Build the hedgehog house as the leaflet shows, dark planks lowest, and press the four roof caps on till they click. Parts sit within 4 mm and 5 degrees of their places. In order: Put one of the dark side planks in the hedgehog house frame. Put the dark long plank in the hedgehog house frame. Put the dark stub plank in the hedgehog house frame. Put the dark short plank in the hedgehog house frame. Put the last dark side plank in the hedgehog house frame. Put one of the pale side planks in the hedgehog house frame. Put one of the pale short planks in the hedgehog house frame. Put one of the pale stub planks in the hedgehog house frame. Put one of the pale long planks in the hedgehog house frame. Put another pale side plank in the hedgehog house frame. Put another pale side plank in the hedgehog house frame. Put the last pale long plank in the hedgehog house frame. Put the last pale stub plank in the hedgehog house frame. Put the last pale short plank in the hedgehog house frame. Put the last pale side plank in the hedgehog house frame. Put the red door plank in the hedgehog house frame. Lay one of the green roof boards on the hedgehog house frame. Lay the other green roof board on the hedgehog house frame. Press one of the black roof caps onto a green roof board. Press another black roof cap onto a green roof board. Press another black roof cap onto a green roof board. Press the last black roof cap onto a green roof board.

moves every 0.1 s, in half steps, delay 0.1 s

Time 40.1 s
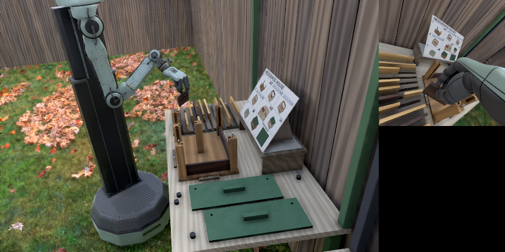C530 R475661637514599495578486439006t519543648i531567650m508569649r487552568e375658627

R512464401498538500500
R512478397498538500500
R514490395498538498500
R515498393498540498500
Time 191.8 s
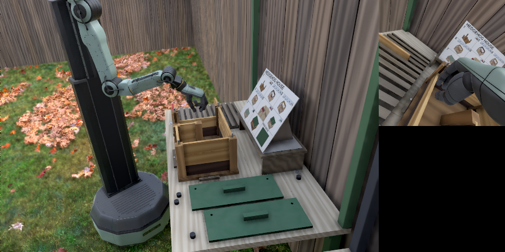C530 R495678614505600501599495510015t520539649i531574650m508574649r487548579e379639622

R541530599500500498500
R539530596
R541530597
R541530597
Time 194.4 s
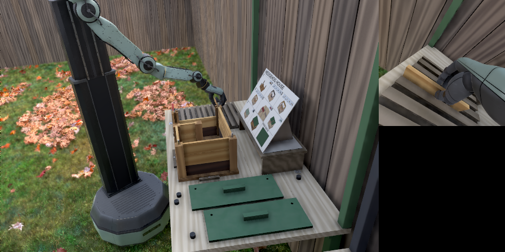C530 R527712692506600501599494510012t520541649i531573650m508573650r487548579e424618651

R500500500t500502499i500497499m500499499
R498498500t501513495i499493497m499494497r500500499
R498484500t503525490i498488495m499489494r500500496
R500466498t504532486i497485494m499486493
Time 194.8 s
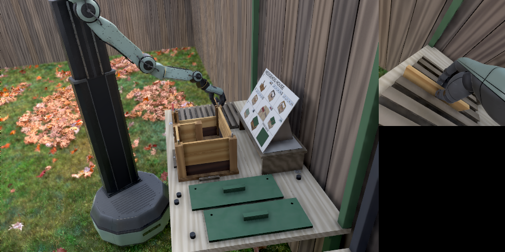C530 R527712692506600501599494510008t520543649i531570650m508571650r487548579e424619651

R497450492500504500500t504530487r500500496
R492440483500508500500r500500497
R485440466500518500500r500500497
R479444449500530500500r500501497
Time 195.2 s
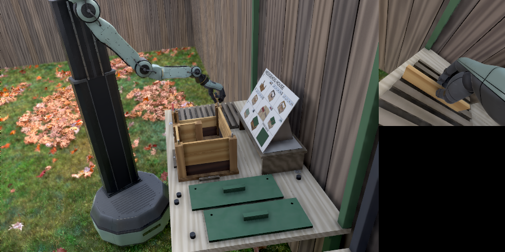C530 R525700690507600501600493506006t520545648i531570650m509570649r487549574e415625647

R474450440502536500500
R471454435502536500500r500501497
R471458431500538500500
R471456431500540500500r500501497
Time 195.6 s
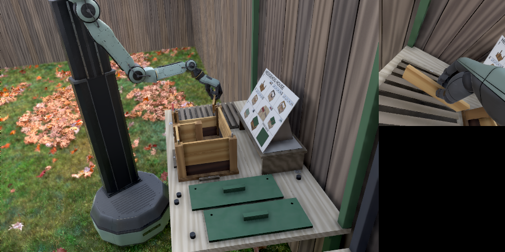C530 R519689676507600501597493479006t520545648i531570650m509570649r487550570e405631641

R471456433500538500500
R471458433500538502500
R473458434500540502500r500501499
R473456432500540500500
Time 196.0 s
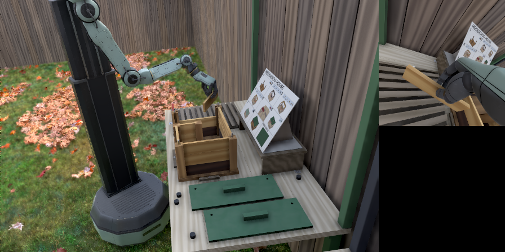C530 R513680661507600500587494451006t520545648i531570650m509570649r487551568e401633638

R471456431500538500500
R471456433500538500500
R473456434498540500500
R473456434498540500500
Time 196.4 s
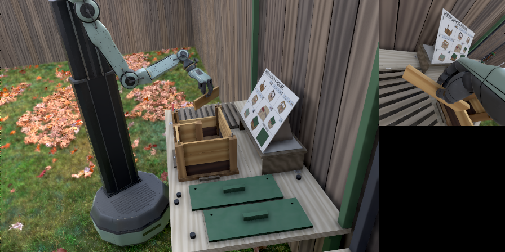C530 R507671648508600499572494431006t520545648i531570650m509570649r487551567e399634636

R473456434500538500500
R471456431500538502500
R471456431500538502500
R473456432498540500500
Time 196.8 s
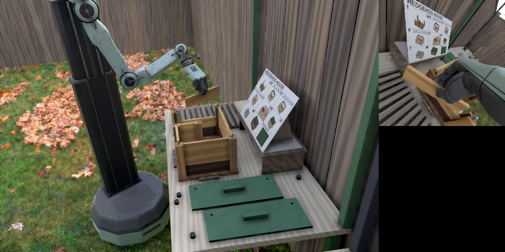C530 R499660631508600497545494411006t520545648i530570650m509570649r487551567e400634634

R473464434498538500500
R474474438500536500500
R479488447498532500500
R485502460498524500500
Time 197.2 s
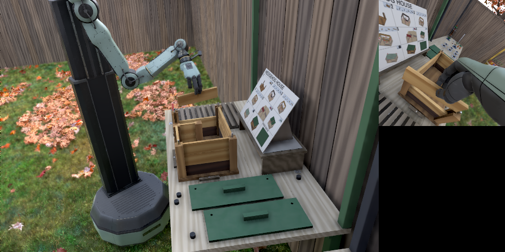C530 R493653617508600496519494402006t520545648i530570650m509570649r487551567e402633632

R491506477
R497502494498504500500
hold
R500500500
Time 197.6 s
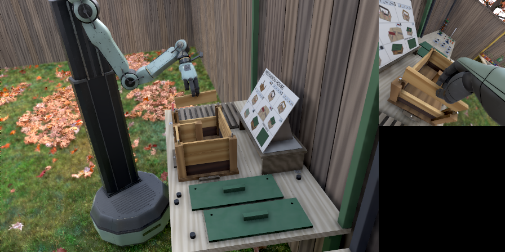C530 R492654613508600494511494401006t520545648i530570650m509570649r487551567e402633631

R500500500500500502500
R502510498502502502500
R503520496504502503500
R502526498504502503500
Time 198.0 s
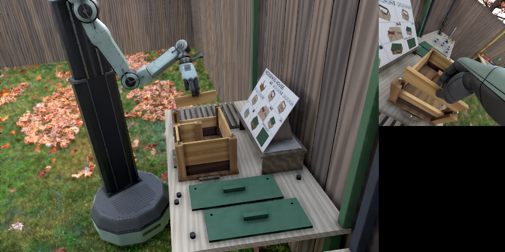C530 R492656613506600495510494401006t520545648i530570650m509570649r487551567e403633631

R500528500
R500526500
R498522500
R496514499
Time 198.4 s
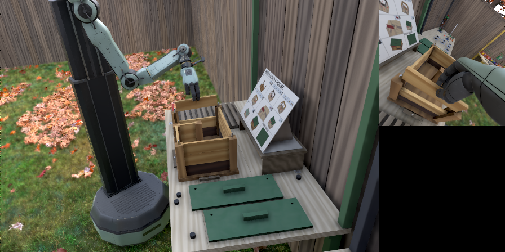C530 R492661613505600496509496400006t520545648i530570650m509570649r487551567e402633631

R494508499
R498508500500500502500
R504510501499500506500
R506514501499500508500
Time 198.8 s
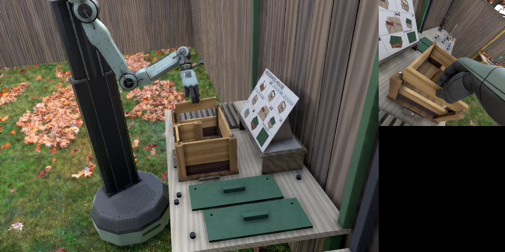C530 R491664613504600496509496401006t520545648i530570650m509570649r487551567e402633631

R506516501499500508500
R506520501499500506500
R504520501
R500514500
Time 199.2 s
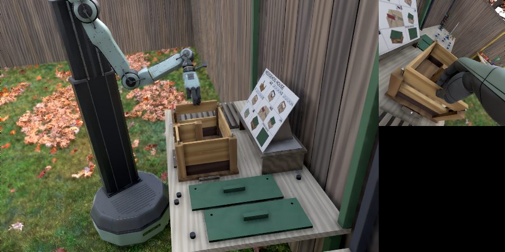C530 R493668613499600495509495401006t520545648i530570650m509570649r487551567e404633631

hold
hold
hold
R500520498
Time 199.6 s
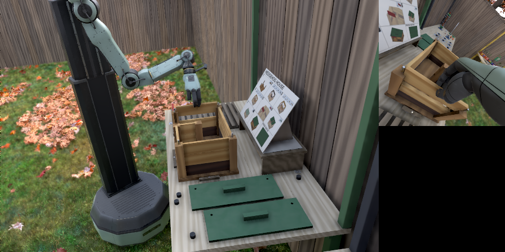C530 R493670613499600495509495401006t520545648i530570650m509570649r487551567e403633631

R500538498t502522492i498489496m499489495
R500540500t501508498i500496499m499496499
R500534500t500499500i500501500m500501500
R500520498
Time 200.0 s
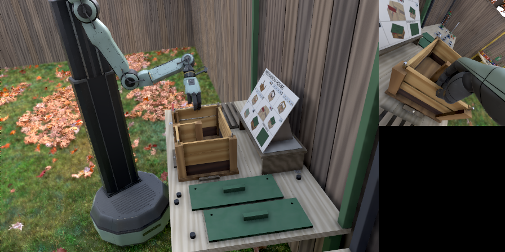C530 R493676613499600495509495401007t519544649i530570650m509570650r487551567e402633631

Ri500501500m500501500
Rt500500499i500501500m500501500
Rt501499499i500503500m500503500
R500498500m500502500
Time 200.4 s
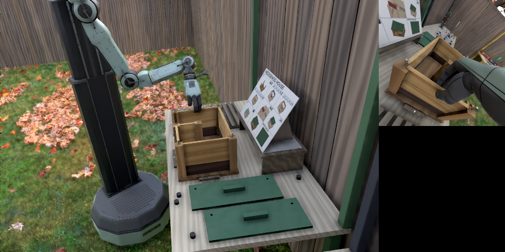C530 R493678613499600495509495401011t519542648i531571650m509572650r487551567e402633631

R500480502i500501500m500501500
R497462508500496500500m500499500
R486458526500484500500t500499500r500499502
R474466545500474500500r500498506
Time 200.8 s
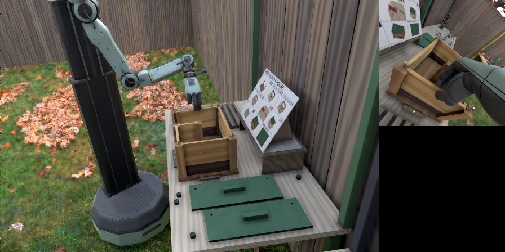C530 R492673614500600495512495401013t520541648i531573650m509573650r487551567e400634631

R468484558500468500500t499499501r500499506
R465504564500464500500r500499507
R465520564500464500500r500499506
R465528564500464500500r500499505
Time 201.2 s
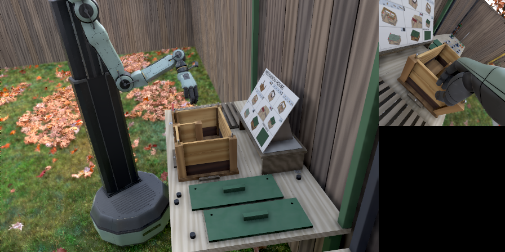C530 R486670626501600495534495406014t519540649i531573650m509573650r487550574e391636632

R465530564500464500500
R465530564502464500500r500500502
R465532564502464500500
R465532564502464500500
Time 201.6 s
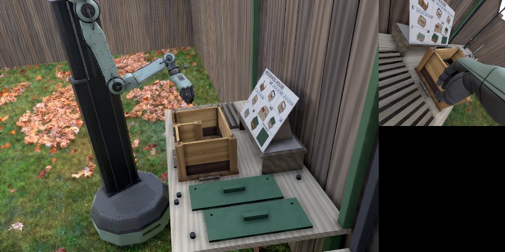C530 R477677642503600495561494421014t519540649i531573650m509573650r487549579e377639629

R467532564502464500500
R467530562500464498500
R465530562500464498500
R465532564502464500500
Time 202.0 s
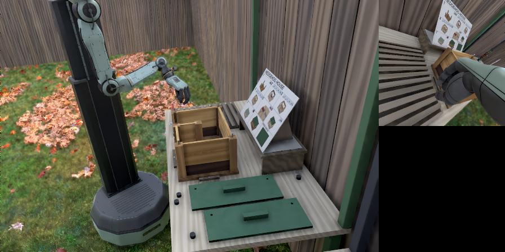C530 R471683655504600495579493439014t519540649i531573650m509573650r487549580e370639626

R465532566502464500500
R465532564502462500500
R467532564502462500500
R467532564502464500500
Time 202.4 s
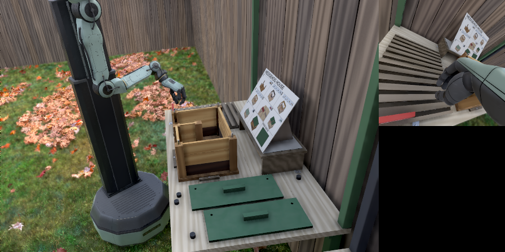C530 R462691671506600496594493467014t519540649i531573650m509573650r487549580e364639621

R467530564502464500500
R465532564502464500500
R467536562502464500500
R470542558504466501500
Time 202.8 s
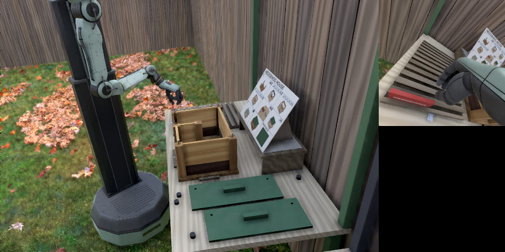C530 R454698685507600498600493494014t519540649i531573650m509573650r487549580e363639619

R478550543504476501500
R487552524502486500500
R494544511
R499532504502498500500
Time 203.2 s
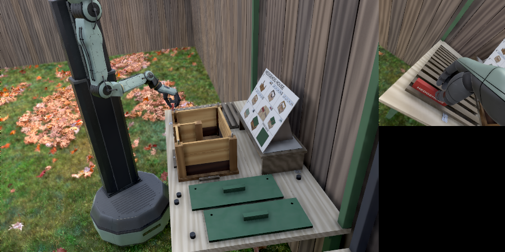C530 R450709694507600500599493510014t519540649i531573650m509573650r487549580e364639620

R500516500
hold
R500500500
hold
